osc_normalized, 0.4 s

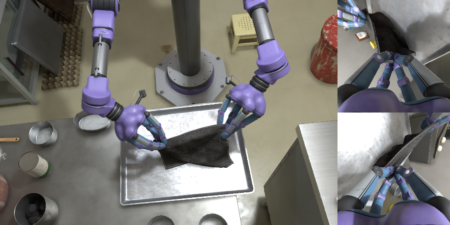R 809 -276 126, 43 61 -66, 87 -9 48, 1, tips 0 -9 179, 8 2 180, -1 12 180, -14 6 178. L 832 -50 139, 43 -66 -61, -69 20 -69, 0, tips 0 10 181, 12 3 181, -1 -10 184, -9 1 183. Camera 1230 -235 1094, -48 1 -88, 20 97 -10

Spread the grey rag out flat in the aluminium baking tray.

[-0.172, 0.014, -0.205, 0.003, 0.068, 0.053, 1.00, 0.000, 0.000, 0.000, 0.000, 0.000, 0.000, 0.000, 0.000, 0.000, 0.000, 0.000, 0.000, -0.223, 0.018, -0.229, 0.126, 0.045, -0.042, 1.00, 0.000, 0.000, 0.000, 0.000, 0.000, 0.000, 0.000, 0.000, 0.000, 0.000, 0.000, 0.000]
